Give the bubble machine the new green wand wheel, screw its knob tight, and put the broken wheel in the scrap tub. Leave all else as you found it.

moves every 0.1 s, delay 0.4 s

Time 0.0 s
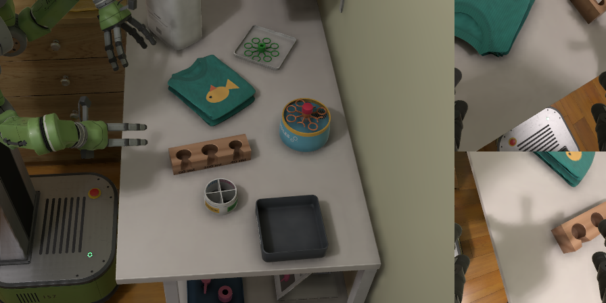C551 R434803509545570556589462476126t518426647i518574647m482574647r482426647e356797519 L437803585545578456458475413126t518574647i518426647m482426647r482574647e348799599

hold
B504497501
B514490504
B527481509
B539473512
L507502496 B545468514
B547468514
B542471513
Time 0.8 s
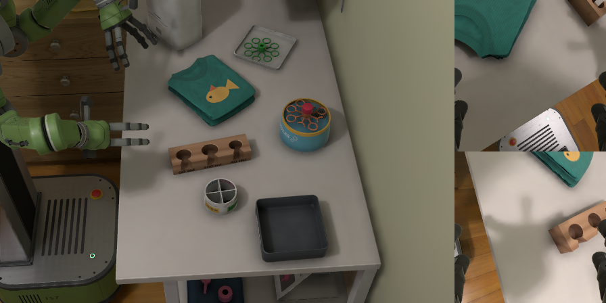C551 R436802508545570556589461477126t518426647i518574647m482574647r482426647e358797517 L439803584545577456458475413126t518574647i518426647m482426647r482574647e350799598

B532478510
B518487506
hold
hold
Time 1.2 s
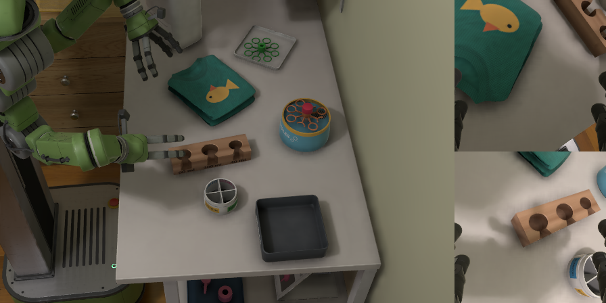C551 R460803499542570558590462480126t518426647i518574647m482574647r482426647e378797507 L460803575546578458462475411126t518574647i518426647m482426647r482574647e367799587

hold
hold
hold
R503501498
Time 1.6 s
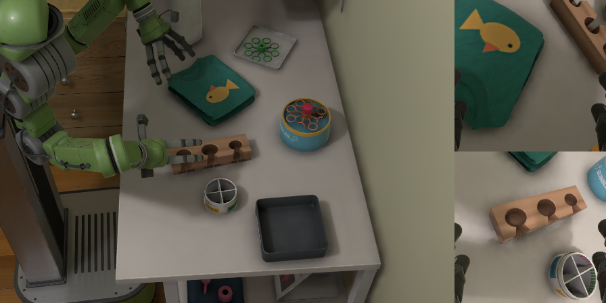C551 R466803497541570559591462482126t518426647i518574647m482574647r482426647e388797502 L465803573547578458463475411126t518574647i518426647m482426647r482574647e375799581

L501500499
hold
hold
hold
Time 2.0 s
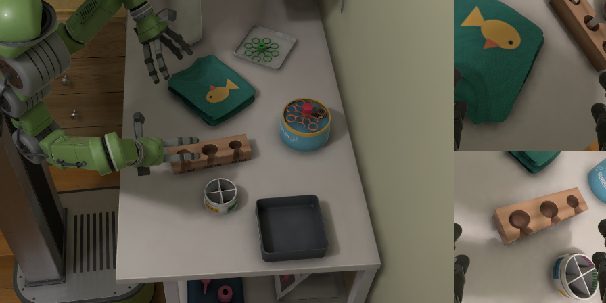C551 R466803497541570558591462482126t518426647i518574647m482574647r482426647e388797502 L465803573547578458463475411126t518574647i518426647m482426647r482574647e375799582

hold
Lt500504498i500496498m500496498r500504498
Lt500513492i500487493m500487493r500513493
Lt500521486i500478487m500478487r500522487
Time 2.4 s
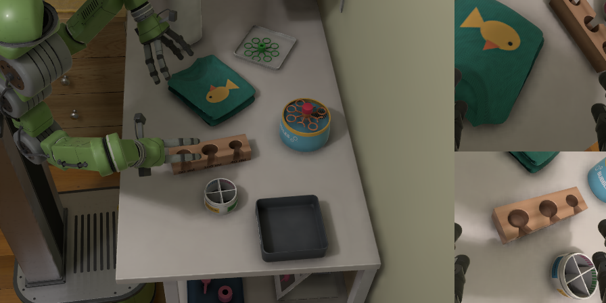C551 R466803497541570558590462482126t518426647i518574647m482574647r482426647e388797502 L465803573547578458463475411126t518574647i518426647m482426647r482574647e376799582

Lt500523483i500476484m500476484r500524484
Lt500516487i500482487m500482487r500518487
Lt500507493
Li500496497m500496497r500504497
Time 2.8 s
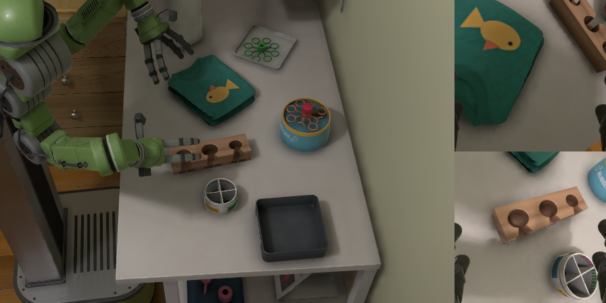C551 R467803497541570558591462482126t518426647i518574647m482574647r482426647e388797502 L465803573547578458463475411126t518586640i518415641m482415641r482585641e375799582

hold
Rt500502500i500498500m500498500r500502500 Lt500498502i500503502m500503502r500497502
R504498502499500501500t500508500i500492500m500492500r500508500 Lt500493507i500510506m500510506r500490506
R509496504499501502500t500512500i500488500m500488500r500512500 Lt500488510i500513508m500513508r500487508
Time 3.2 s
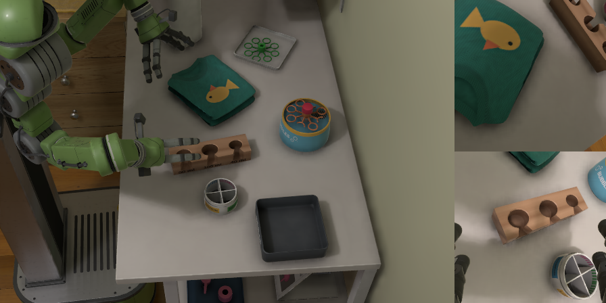C551 R466803497541570558591462482126t518426647i518574647m482574647r482426647e388797502 L465803573547578458463475411126t518601627i518397628m482397628r482603628e375799582

R516493507498502504500t500511500i500489500m500489500r500511500 Lt500496502i500504502m500504502r500496502
R521491510497502505500t500508500i500489500m500489500r500511500e518502478 Lt500487507i500519510m500519510r500481510
R526488513496503506500t500506500i500489500m500489500r500511500e526500477 L504499498t500497503i500503502m500503502r500497502
R529487514495504506500t500505500i500489500m500489500r500511500 L510498495501499499500t500499502i500503502m500503502r500497502
R533486515495504507500t500505500i500489500m500489500r500511500 L518496491502498498500t500501500i500504502m500504502r500496502
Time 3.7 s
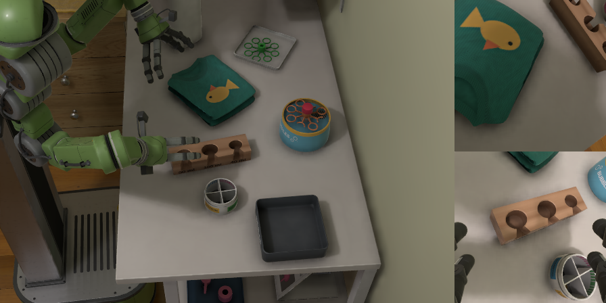C551 R469802498540571557591463481112t518436647i518564647m482564647r482436647e391798498 L465803573547578458463475411126t518592635i518407635m482407635r482593635e375799582

R535484516495504507500t500507500i500489500m500489500r500511500 L525495488502498497500i500498499m500498499r500502499
R538482518494505508500t500508500i500489500m500489500r500511500 L532494485502498497500t500499500
R540482519493505508500t500509500i500489500m500489500r500511500 L536493483503497496500
R542481520493506508500t500509500i500490500m500490500r500510500 L538491481503497496500
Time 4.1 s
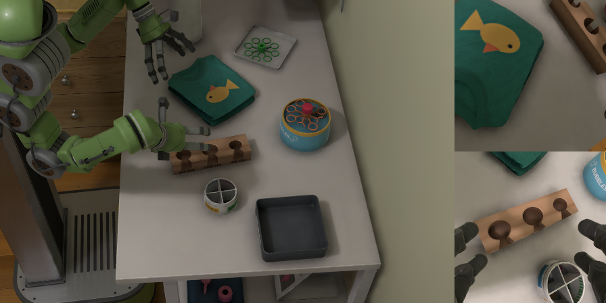C551 R480798503536579551593471479091t518444647i518551647m482551647r482449647e404797489 L468803571548578460464476410126t518588638i518413638m482413638r482587638e378799583

R544479521493506508500t500509500i500495500m500495500r500505500 L539491480503497495500
R545479521492506508500t500508500i500496500m500496500r500504500 L540491480503497495500
R545479521492506508500t500502499i500498499m500498499 L540491480503496495500
R544480521492507508500t500508499i500485497m500485497r500515497 L540491480503496495500
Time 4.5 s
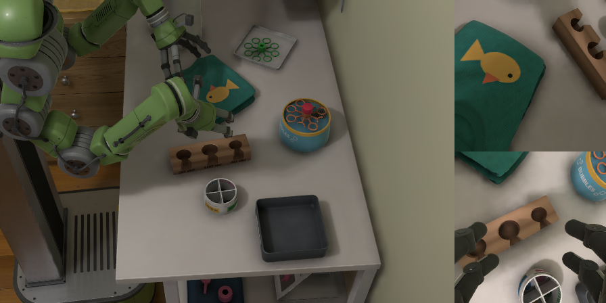C551 R497791511528587541595481476069t518454647i518539647m482539647r482461647e424786488 L482800565553577465466481408126t518587638i518412638m482412638r482587638e391800586

R544480520492507508500t500502500i500499500m500499500r500501500 L539491480503497495500
R545480520492507507500t500505500 L539491480502497494500
R545480520491507506500r500494501 L539491481502496492500
R543480520491507506500 L538492482502495490500
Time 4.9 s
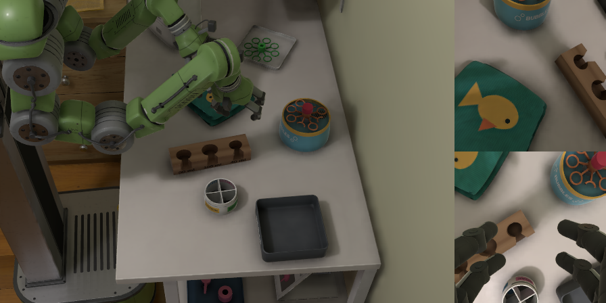C551 R513784518520593530595489470056t518462647i518534647m482534647r482466647e439772492 L497797558558576470469487406126t518588637i518412638m482412638r482588638e402799585

R541481519492506506500 L536492483502495489500
R538483517493505505500e539451520 L531493484501495488500e508499494
R535485515493505504500 L526493486500495487500e506502492
R528487513494505503500 L522494489499496487500
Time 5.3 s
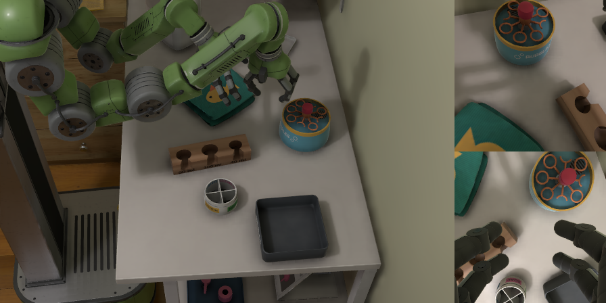C551 R534776528510599514592497461050t518467646i518532647m482532647r482468647e465748504 L517794548567571477474494404126t518588637i518412638m482412638r482588638e417796579

R520490508496503502500 L518496492499496487500
R511493504498502500500 L513495494499497489500
L506498496499498492500
R500500499 L502498497499499494500
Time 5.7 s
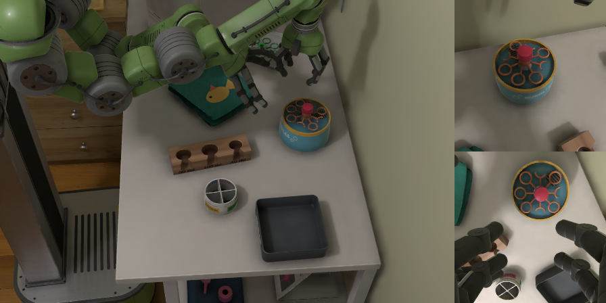C551 R549769535501600503589500454050t518467646i518533647m482533647r482467647e480729512 L530791542579559483480499402126t518588637i518412638m482412638r482588638e421796575

hold
hold
hold
hold
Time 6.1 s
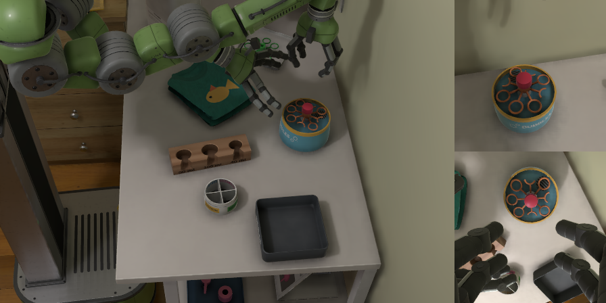C551 R554767537500600500587500451050t518467646i518533647m482533647r482467647e483724514 L536789540586548486484500401126t518588637i518412638m482412638r482588638e419797575

hold
R496498499
hold
R496499499
L499499501
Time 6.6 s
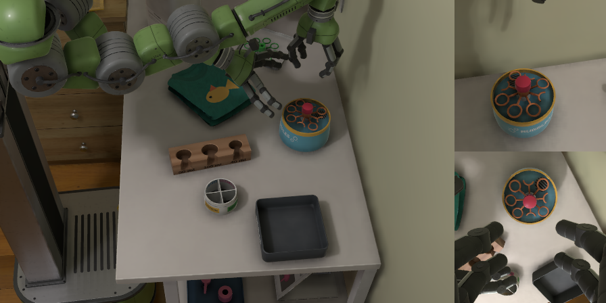C551 R554767537500600500587500452050t518467646i518533647m482533647r482467647e483724514 L536789540587547486484500401126t518588637i518412638m482412638r482588638e419797575

hold
hold
hold
hold
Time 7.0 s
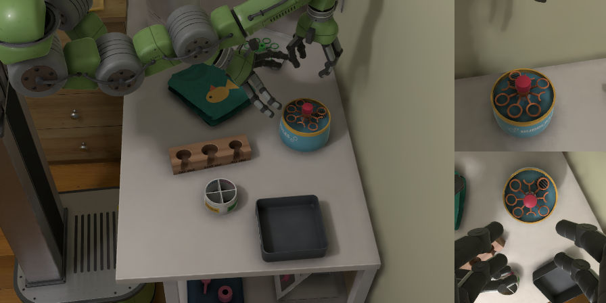C551 R554767537500600500587500451050t518467646i518533647m482533647r482467647e482724514 L536789540587547486484500401126t518588637i518412638m482412638r482588638e419797575

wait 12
R498500500 L499500500
R498506500e501505500 L499506500e501506499
R498514499e501514500 L498514500e501515499
R498522499e501522500 L499522500e501522500
R498526499e501526500 L499526500e500523500
R498526500e501526500 L499526500e500523500
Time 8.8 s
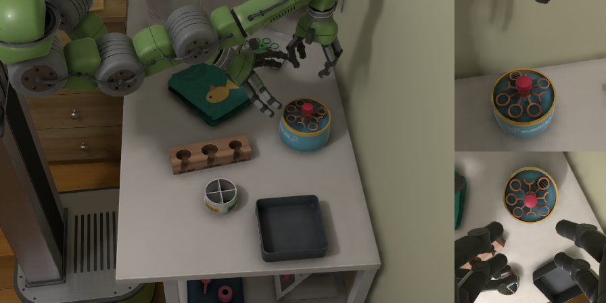C551 R554767537500600500587500451050t518467646i518533647m482533647r482467647e482725514 L536789540587546486484500401126t518588637i518412638m482412638r482588638e419798575

R498524500e501524500 L499523500e500522500
R497520500e501521500 L499520500e502521499
R497518500e501519500 L499518500e502521499
R498514500e502515500 L499514500e504520498
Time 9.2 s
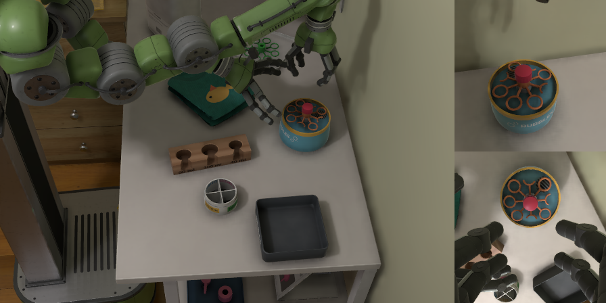C551 R554777537500600500587500452050t518467646i518533647m482533647r482467647e482736514 L536799540587547486484500401126t518588637i518412638m482412638r482588638e418808575

R498507499 L499506500
hold
hold
hold
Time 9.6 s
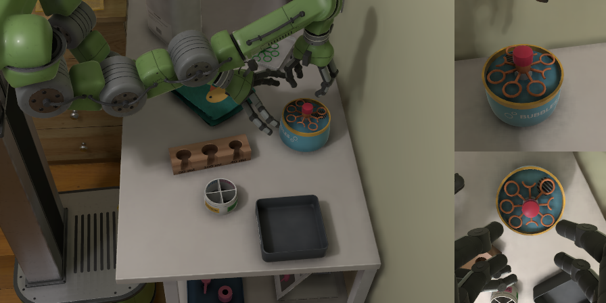C551 R553785537500600500587500451050t518467646i518533647m482533647r482467647e482742514 L536807540587547486484500401126t518588637i518412638m482412638r482588638e418814575

hold
R499506501500498500500t500502500i500497500m500497500r500503500 L503506501t500499501i500503502m500503502r500497502
R500514503500495500500t500508500i500491500m500491500r500509500 L508512502500500498500t500497503i500505504m500505504r500495504
R502527505500490500500t500509500i500492500m500492500r500508500 L515520503500499496500
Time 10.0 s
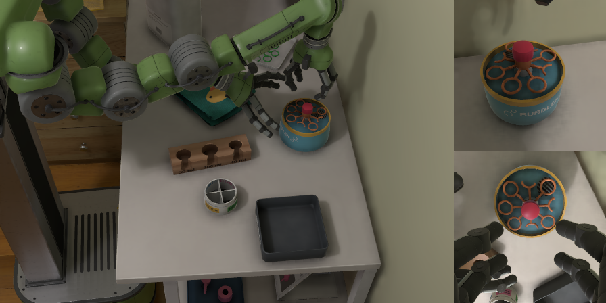C551 R554787537500600500587500451050t518467646i518533647m482533647r482467647e482744514 L536809540587546486484500401126t518588637i518412638m482412638r482588638e419817575

R503536506500487500500t500504500i500494499m500494499r500506499 L521526503499499495500t500496503i500505503m500505503r500495503
R502537505500489500500t500501500i500498500m500498500r500502500 L526525501499500494500t500495503i500506504m500506504r500494504
R500532503501493500500t500504500i500496500m500496500r500504500 L527520499499500493500i500506504m500506504r500494504
R499523501t500505499i500494499m500494499r500506499 L523513497499500493500t500496502i500505503m500505503r500495503
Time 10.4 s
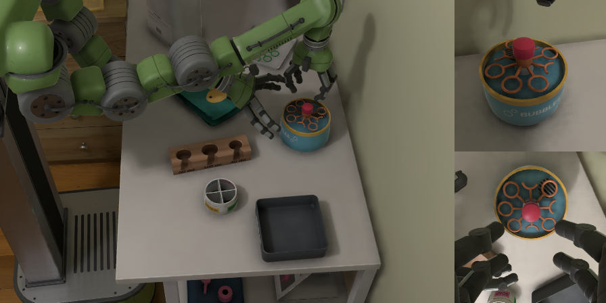C551 R554791538500600500590500456041t518472646i518528647m482528647r482472647e483748514 L538812540588545486484500401126t518586639i518415640m482415640r482585640e419818576

R498515500t500501500i500498500m500498500r500502500 L516508497499500495500t500497502i500507503m500507503r500493503
R498507500t500501500i500497500m500497500r500502500 L508503498t500497502i500508502m500508502r500492502
R497502500t500505499i500492498m500492498r500508498 Lt500497502i500506501m500506501r500494501
Rt500501500i500499500m500499500r500501500 Lt500496502i500504500m500504500r500496500
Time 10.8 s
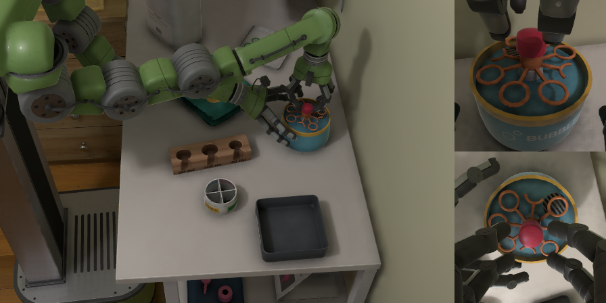C551 R555804540499600500595501468033t518475646i518524647m482524647r482476647e483753515 L548821541591539486485500401126t518581642i518420644m482420644r482580644e421817576

Ri500502500m500502500r500499500 Lt500495502i500500501m500501500r500499500
R498499499t500498501r500496501 Lt500495502i500500501m500500501r500499501
Ri500503501m500503501 L498499500t500495501
Ri500500501m500500501r500500501 Lt500495500
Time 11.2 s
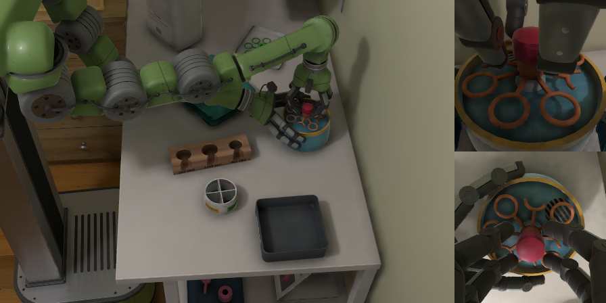C551 R555808540500600501595501469021t518480646i518517646m482517646r482482646e483756515 L553823540593535486485500401126t518577645i518428646m482427646r482573646e423817575

Rt500506500i500494500m500494500r500506500 Lt500497501i500507502m500509502r500491502
Rt500511500i500489500m500489500r500510500 Lt500492503i500516504m500517504r500484504
Rt500505499i500493498m500493498r500506498 Lt500488504i500523505m500523505r500477505
Rt500501500i500499500m500499500r500501500 Lt500487504i500520505r500478505
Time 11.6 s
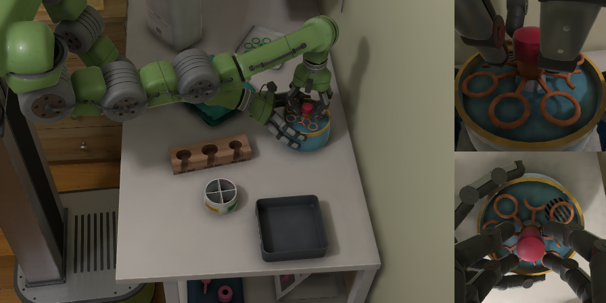C551 R555808540500600501595501469026t518479647i518521646m482521646r482480646e483756515 L553823540593535486485500401126t518572647i518427646m482426646r482573646e423817575

Rt500503500i500497500m500499500r500503500 Lm500521505
Rt500508498i500490497m500489497r500510497
Rt500516493i500478490m500477490r500522490
Rt500519489i500472483m500470483r500528483
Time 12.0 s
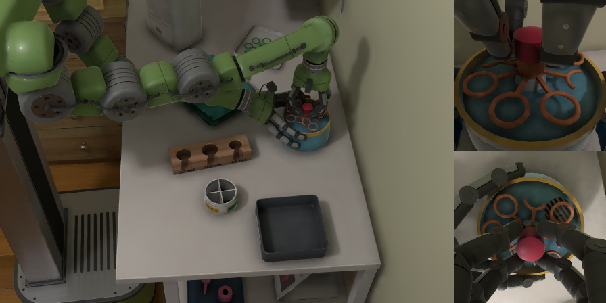C551 R555808540500600501595501469010t518486646i518513646m482513646r482487646e483756515 L553823540593535486485500401126t518571647i518429647m482429647r482571646e423817575

Rt500510495i500483491m500482490r500518491
R497498500500499500500t500510496i500483492m500482491r500518491
R497497500500493500500i500483492m500482491r500518491
R497497500500483500500t499512495i500481490m500479490r500521490
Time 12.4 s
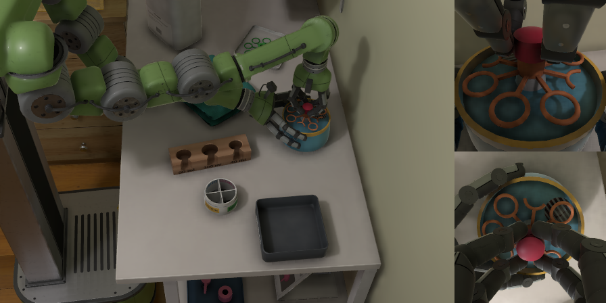C551 R555809540500600500595501469000t519493644i518507644m482509645r482491645e483756515 L552823540593535486485500401126t518571647i518429647m482429647r482571647e423817575

R497498500500475499500t499512494i500478489m500478489r500522489
R497498501500469499500i500479489m500480489r500521490
R497498501500463500500t499509496i500481491m500485492r500517492
R497498501500459500500t499504498i500487494m500490495r500512495
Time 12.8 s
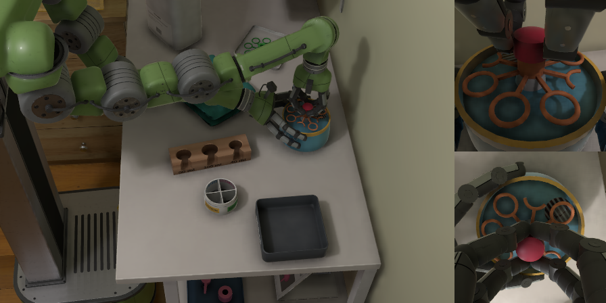C551 R555809539499600500597501475000t520494644i518507645m482507644r482492644e483755515 L552823540593535486485500401126t518571647i518429647m482429647r482571647e423817575

R496498501500452500500t498502499i500491496m500494497r500508497e500487500 Le502500500
R496499501500445500500t498500500i500494498m500497498r500505498
R496499500500441500500t498499500i500496499m500498499r500503499e501491500
R496499500500440500500t499499501i500497500m500499500r500502500e502497500
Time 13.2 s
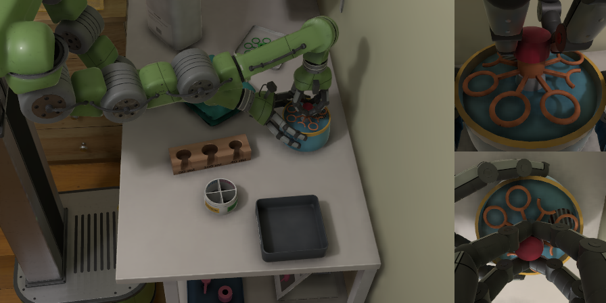C551 R556809539500600500599500514000t520496644i518508645m482504644r482493645e482755515 L553823540593535486485500401126t518571647i518429647m482428647r482571647e423817575

R497499500500440500500t499499501i500498500m500499500r500501500e500499501
R497499500500440500500t499498501m500499500
R497500499500439500500i500499500m500500499r500501500e501499500 Le502499500
R497500499500440500500m500501500r500500501
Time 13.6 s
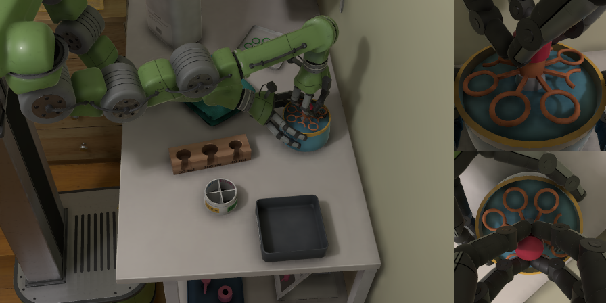C551 R556808540500600500564500577000t520494645i518508646m482507645r482493645e482751515 L553823540593535486485500401126t518571647i518429647m482428647r482571647e423817575

R497500499500441500500e501502500 Le501499500
R497500499500441499500r500499500
R498500499500440499500t499498501i500499500e499500500
R498500499500440500500e500498500
